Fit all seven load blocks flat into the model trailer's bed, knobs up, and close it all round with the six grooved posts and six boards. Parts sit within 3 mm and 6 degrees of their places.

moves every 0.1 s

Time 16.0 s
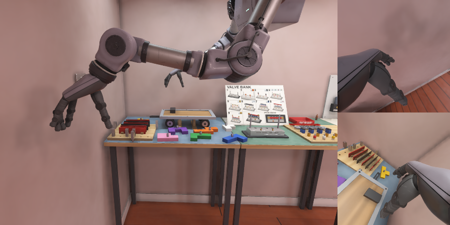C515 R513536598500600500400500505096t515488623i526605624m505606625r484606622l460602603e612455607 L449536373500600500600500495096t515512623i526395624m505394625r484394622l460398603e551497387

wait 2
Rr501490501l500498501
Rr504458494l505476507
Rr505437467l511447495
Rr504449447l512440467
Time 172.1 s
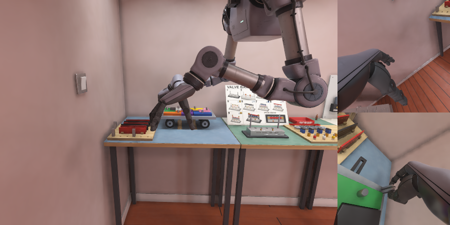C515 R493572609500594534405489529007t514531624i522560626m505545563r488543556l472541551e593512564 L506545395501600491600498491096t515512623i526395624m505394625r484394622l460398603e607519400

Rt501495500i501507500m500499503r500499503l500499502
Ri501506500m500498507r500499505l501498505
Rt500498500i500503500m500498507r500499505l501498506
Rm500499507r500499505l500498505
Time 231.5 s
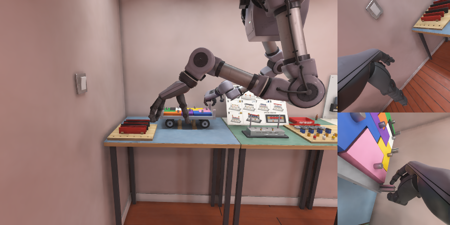C515 R578572604517576562407491536013t514527624i522565625m505544567r488541560l473539554e663500547 L505545414499600490595498470096t515512623i526395624m505394625r484394622l460398603e604519398

Rm500500506l500499504
Rm500500505r500500504l500499504
Rm500499504l500499503
Rl500499502
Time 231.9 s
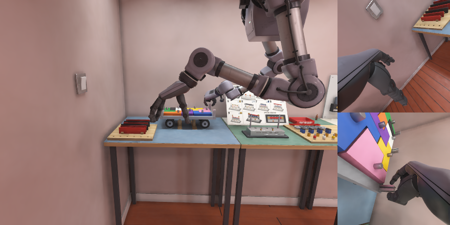C515 R578572604517576562407491536012t515527624i522566626m505543574r489540566l473537559e663500547 L505545414499600490595498470096t515512623i526395624m505394625r484394622l460398603e604519398

hold
Rt500499500i500502500m500500501
Rt500491502i501512502m500501512
Rt500477502i502525502m500515535
Rt500467500i503533499m500537547
Rt500470497m500557536
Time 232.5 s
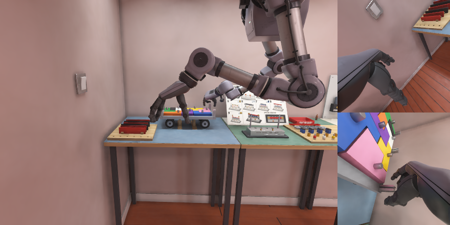C515 R578572604517576562407491536052t515506627i524591628m505556610r489540566l473537559e663500547 L505545414499600490595498470096t515512623i526395624m505394625r484394622l460398603e604519398

Ri502515496m500542517
Rm500527502
Rm500512499
hold
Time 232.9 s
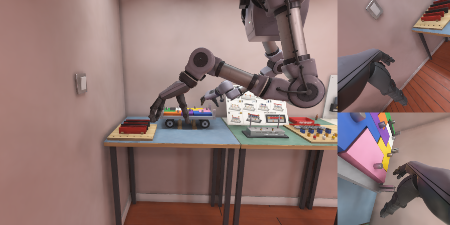C515 R578572604517576562407491536096t515489623i526605624m505603626r489540566l473537559e663500547 L505545414499600490595498470096t515512623i526395624m505394625r484394622l460398603e604519398

hold
hold
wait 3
R500494500t500506501i499493501m500497500
R500487500t500509501i499490501m500494500
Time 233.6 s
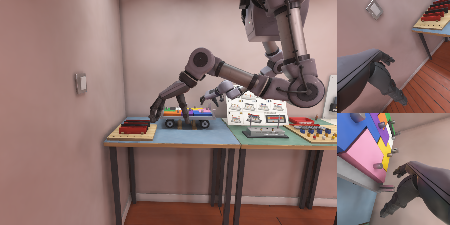C515 R578571604517576562407491536096t515490623i526604624m505606625r489540566l473537559e664500548 L505545414499600490595498470096t515512623i526395624m505394625r484394622l460398603e604519398

R500481500t500512501i499488501m500491500
R501477500t500511500i499489500m500490500
R500480500t500511500i499489500m500489500
R500486500t500511500i499490500m500489500
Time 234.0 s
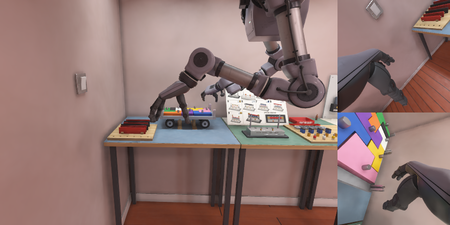C515 R579562604517577562407491535072t515504624i524588625m505593625r489540566l473537559e667495552 L505545414499600491595498470096t515512623i526395624m505394625r484394622l460398603e604519398

R500493500t500511500i499490500m500489500
R500498500t500511500i499489500m500489500
Rt500511500i499489500m500489500
Rt500510500i499489500m500489500
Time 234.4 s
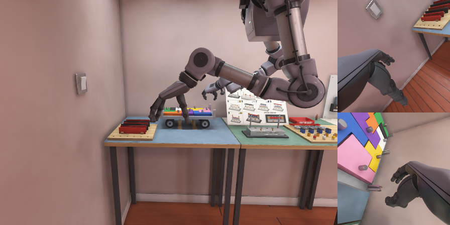C515 R578560604517576562407491536045t515517624i523575625m505579625r489540566l473537559e667494553 L505545414499600490595498470096t515512623i526395624m505394625r484394622l460398603e604519398

Rt500509500i499489500m500489500
Rt500509500i499489500m500489500
Rt500510500i500495500m500489500
Rt500504500i500496500m500495500
